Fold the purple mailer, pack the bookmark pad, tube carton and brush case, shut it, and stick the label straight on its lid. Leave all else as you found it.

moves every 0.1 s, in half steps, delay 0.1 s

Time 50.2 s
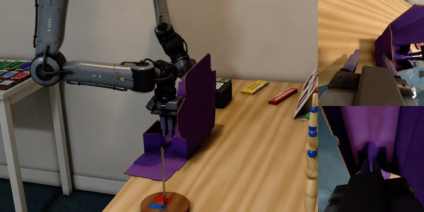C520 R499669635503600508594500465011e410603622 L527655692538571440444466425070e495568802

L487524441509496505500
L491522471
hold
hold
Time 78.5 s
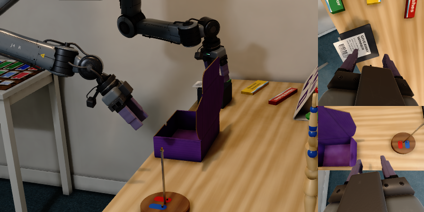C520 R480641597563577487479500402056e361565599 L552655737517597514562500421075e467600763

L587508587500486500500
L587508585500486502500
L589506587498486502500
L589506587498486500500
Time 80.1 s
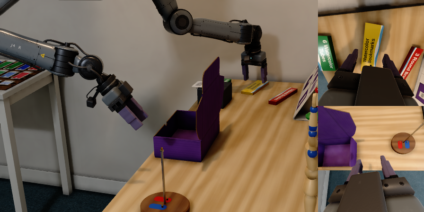C520 R480641597563577487479500402056e361565599 L595674781510598514580500440075e513596738

hold
L502500502
hold
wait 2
L502520502500496500500
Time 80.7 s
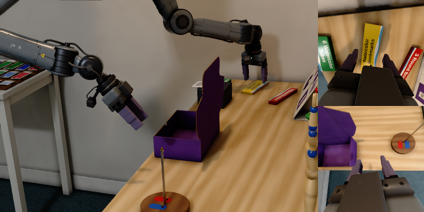C520 R480641597563577487479500402056e361565599 L595674781511598514580500440075e513596738

L503538504500494500497
L502536502500496500500
L502528502500498500500
L502516500
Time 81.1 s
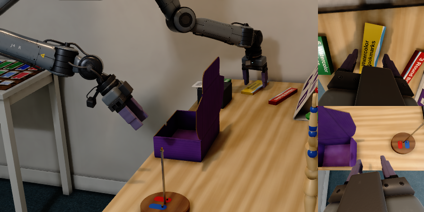C520 R480641597563577487479500402056e361565599 L596680782510598514582500442075e516595739

L500504500500500500497
hold
L500500500500500500497
hold
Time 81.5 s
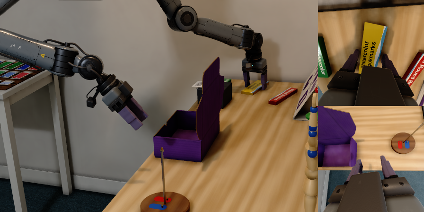C520 R480641597563577487479500402056e361565599 L596682782510598514582500443069e517594739

L500500500500500500497
hold
L500500500500500500497
hold
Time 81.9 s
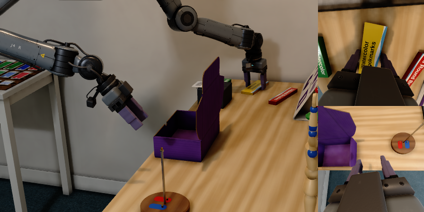C520 R480641597563577487479500402056e361565599 L596682782510598514582500443063e517594739

L500500500500500500497
hold
L500500500500500500497
hold
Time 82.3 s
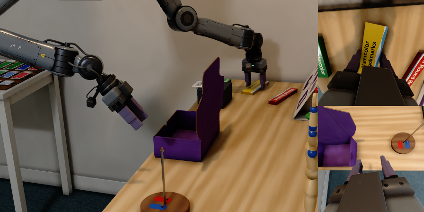C520 R480641597563577487479500402056e361565599 L596682782510598514582500443057e517594739

L500500500500500500497
hold
L500492500
L500458500
L500420500
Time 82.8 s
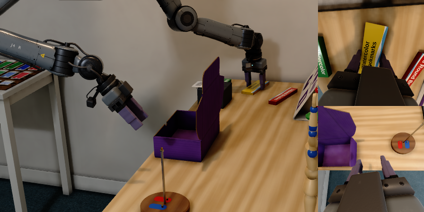C520 R480641597563577487479500402056e361565599 L596681782510598514582500443055e517594739

L500392500
L500388500
L502428500
hold
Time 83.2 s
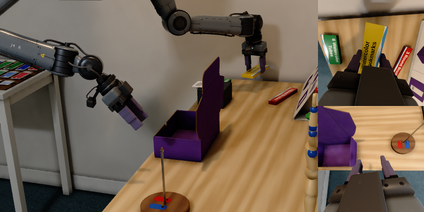C520 R480641597563577487479500402056e361565599 L596660782510598515582500443055e511597741

hold
L500500500
hold
hold
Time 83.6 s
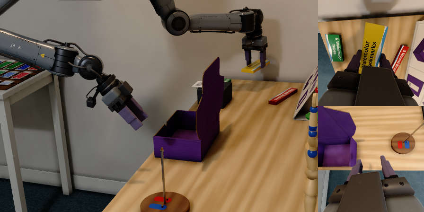C520 R480641597563577487479500402056e361565599 L596658782510598514582500443055e511597743

hold
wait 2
L462494466500496500500
L426490429500492498500
L409494411498490498500
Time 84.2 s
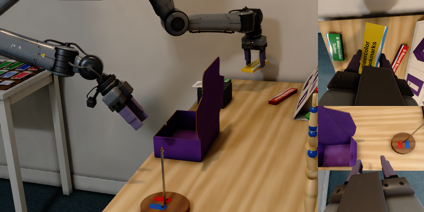C520 R480641597563577487479500402056e361565599 L594656780510598515583500444055e507598743

L413492415498490500500
L418488416500492500500
L413490415500492500500
L411492413498492500500
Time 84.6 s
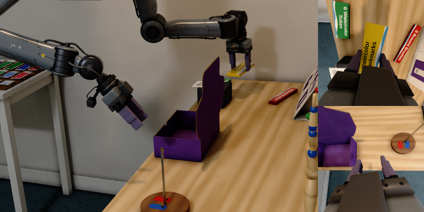C520 R480641597563577487479500402056e362565599 L575654761510598515586499449055e487603749

L413490415498492500500e448484569
L413490415498490500500e460478569
L411490413498490500500e476474567
L415490412498492498500e502472564
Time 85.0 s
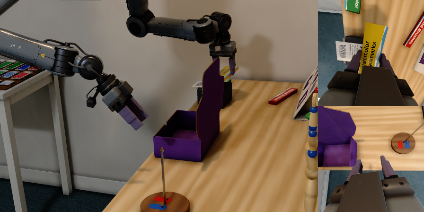C520 R480641597563577487479500402056e362565599 L556652742510598515589498455055e476600765

L421492409498492498500e529472554
L428496406498492500500e548480535
L436498401498494502500
L445502395498496502500
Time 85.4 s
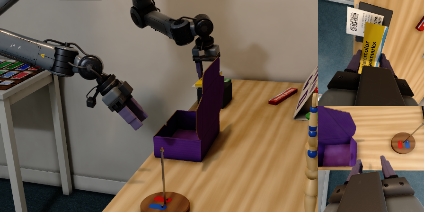C520 R480641597563577487479500402056e361565599 L538651722510598515592497461055e481594777

L456506390
L461510385500498502500
L465510382500498502500
L467508382500498502500
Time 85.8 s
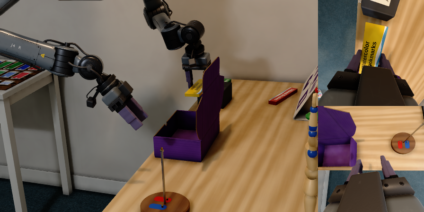C520 R480641597563577486479500402056e361565599 L528652699509598516593498463055e494596769

L465510382498498502500
L465510382498498502500
L465510384
L467510384500498500500
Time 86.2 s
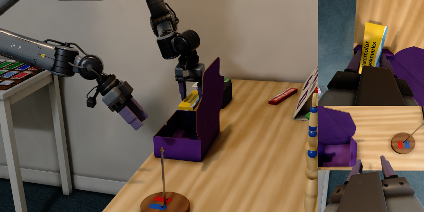C520 R480641597563577486479500402056e361565599 L520655673507598516593499464055e499601748

L468514390
L475532417498500502500
L484554448498500502500
L492578477
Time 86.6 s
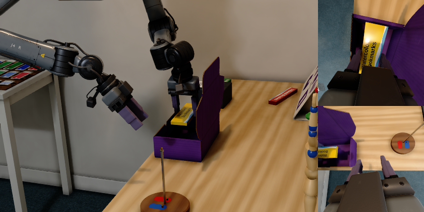C520 R480641597563577486479500402056e361565599 L514659650506598516594500465055e496602726

L499590492
L500582502
L499562504
L501534504
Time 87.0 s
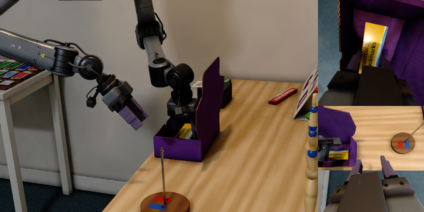C520 R480641597563577486479500402056e361565599 L512676646506598517594501465055e484603718

hold
L502502502
hold
L500500500500500500516
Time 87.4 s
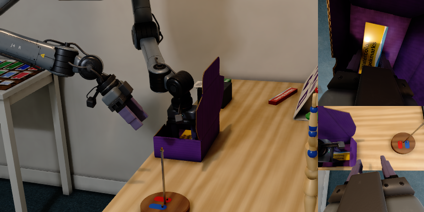C520 R480641597563577487479500402056e361565599 L513681647506599516594500465055e482603717

hold
L500500500
hold
hold
hold
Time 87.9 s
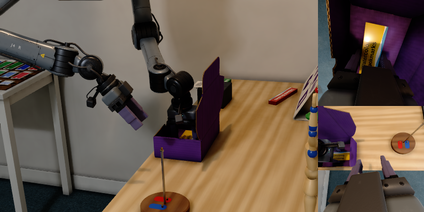C520 R480641597563577487479500402056e361565599 L513681647506599516594500465067e481603717

L500490500
L502448500
L505406503500500500506
L509402521
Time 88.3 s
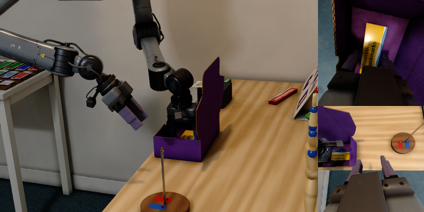C520 R479641597563577487479500402056e361565599 L512676647506599516594500465071e484603718

L513422543498500502500
L520452574496502503500
L530478601494502503500
L534490614495502505500
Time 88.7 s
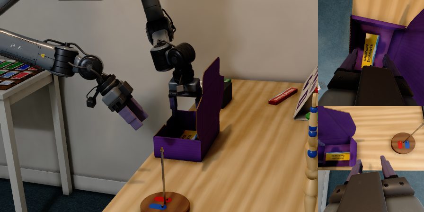C520 R480641597563577487479500402056e361565599 L515659655506599514593500464077e495603732

L536490614494502503500
L536490612494504503500
L536490612494504503500
L536492610494502503500
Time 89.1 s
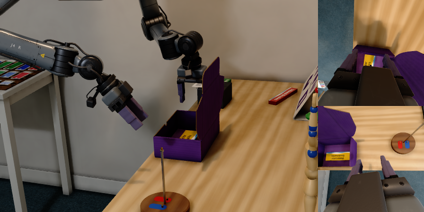C520 R480641597563577487479500402056e361565599 L523657680503600509593500462077e488602754

L536492610496502503500
L536492610494504503500
L536492610494504501500
L536494610494502501500
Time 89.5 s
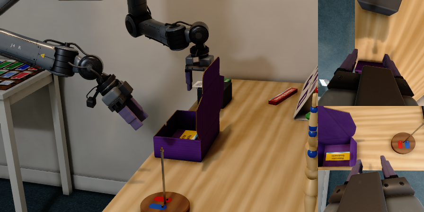C520 R480641597563577487479500402056e361565599 L531654705501600504592501460077e472601763

L536498610494502503500
L536502610494502503500
L536506612494504503500e495510456
L536508610494504503500e516510459
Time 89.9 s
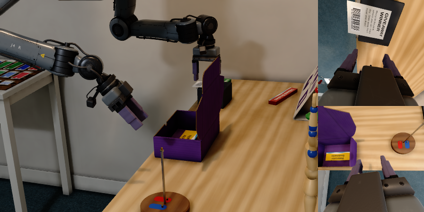C520 R480641597563577487479500402056e361565599 L539654730499600498591500458077e459602755

L536508610494502503500e531512463
L535510608495502505500e544510471
L537510607495504505500e558508483
L537510607492504503500e568504493
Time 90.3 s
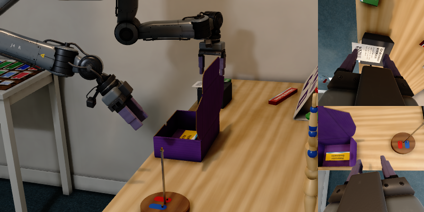C520 R479641597563577487479500402056e361565599 L546655754496600494590501456077e465604747

L536508610492504503500e575502498
L536508610494502503500e577498498
L535510608494502503500e580492506
L533520594494504503500e577486512
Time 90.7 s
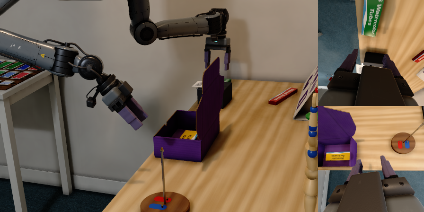C520 R480641597563577487479500402056e361565599 L554657779493599488589500454077e481604745

L528534576496502503500e570484517
L517562544498500500500e554486506
L506580515
L502556498
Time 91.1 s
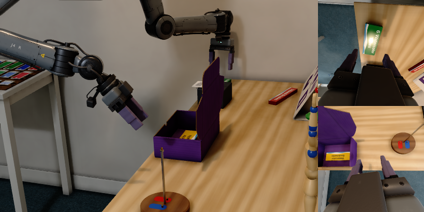C520 R480641597563577487479500402056e361565599 L560665796492598484588500452077e497601748

L501520496
hold
hold
hold
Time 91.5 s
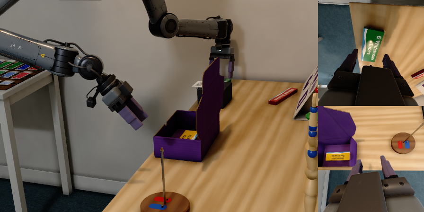C520 R480641597563577487479500402056e361565599 L560672796492598485588500453077e499601747

hold
L501522504
L499544506500500500497
L498546502
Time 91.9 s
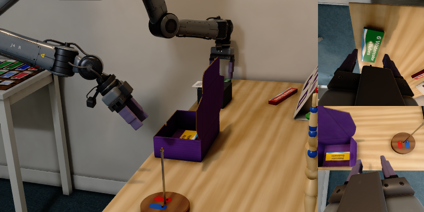C520 R480641597563577487479500402056e361565599 L560674796492598485588500453077e500601747

L498534502
L500518502500498500497
hold
L500500500500500500497
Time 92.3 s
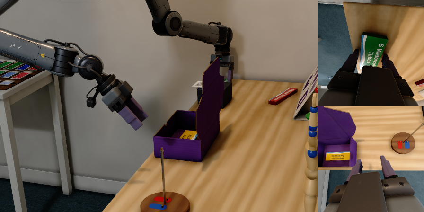C520 R480641597563577487479500402056e361565599 L559682797492598484588500453071e503599747

hold
L500500498500500500497
L500500500
L500500500500500500497
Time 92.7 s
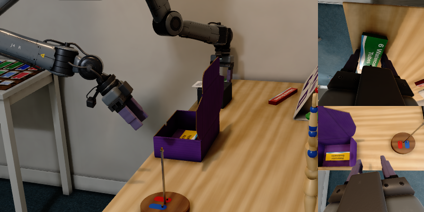C520 R480641597563577487479500402056e361565599 L559682797492598484588500453065e503599747

hold
L500500500500500500497
hold
L500500500500500500497
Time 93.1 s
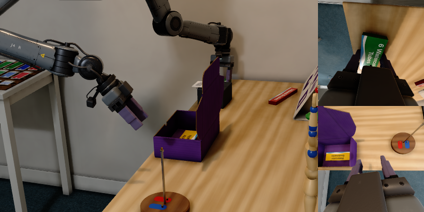C520 R480641597563577487479500402056e361565599 L559682797492598484588500453059e503599747

hold
L500500500500500500497
hold
hold
L500492500
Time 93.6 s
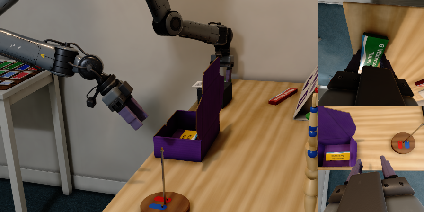C520 R480641597563577487479500402056e361565599 L559682797492598484588500453055e503599747

L500458500
L500420502
L500392502
L500388500500500500500
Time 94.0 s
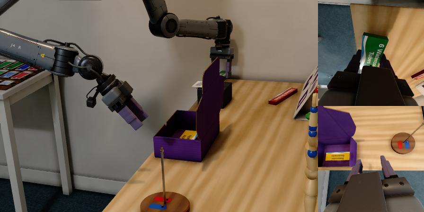C520 R480641597563577487479500402056e361565599 L559670797492598485588500453055e499601747

L500428500
L500476500
hold
hold
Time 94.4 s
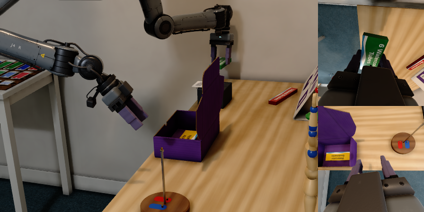C520 R480641597563577487479500402056e361565599 L559657797492598485588500453055e494601751

L483490454502508502500e463514471
L465482404505518503500e425522451
L453482382505522505500e412518457
L455480386505520505500
